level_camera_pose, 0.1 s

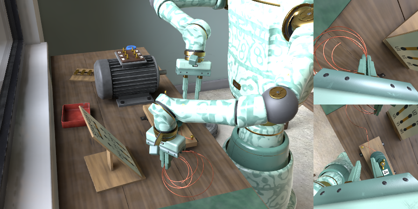R 119 532 999, -6 97 -24, -100 -8 -6, 30. L 31 665 798, 3 99 11, -82 -4 57, 2. Base. Camera 716, 0 49 87, 100 0 0
R530633500494597476400492494030 L508666449503599511418496557002 B500500500

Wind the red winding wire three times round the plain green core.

R527639491496596473400495498030 L506664447504599515411497545002
